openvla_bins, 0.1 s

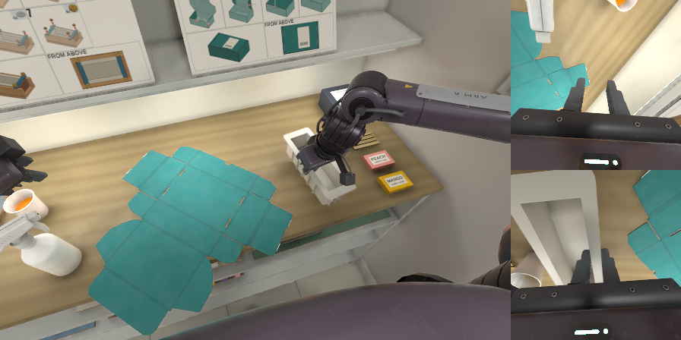R 150 -4 679, -11 38 92, -91 33 -24, 16. L -449 -2 499, -14 13 98, -69 -72 -1, 32. Base. Head -16 54. Camera 660, 0 -59 -81

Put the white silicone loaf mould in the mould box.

123 128 121 125 119 123 23 128 128 128 128 128 128 73 128 128 128 128 128
